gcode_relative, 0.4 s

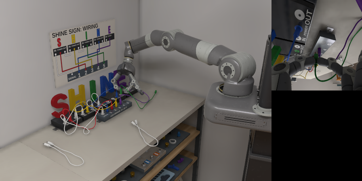R 699 -265 99, 1 57 -82, -100 2 -1, 4, tips 0 -16 159, 30 121 160, 0 11 162, -30 123 158. Base. Camera 57 1248 804, 31 -86 -40, -94 -34 -1

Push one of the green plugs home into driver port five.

G91 G1 X-10.2 Y2.3 Z-30.7 A0.0 B0.0 C0.0 S0.0
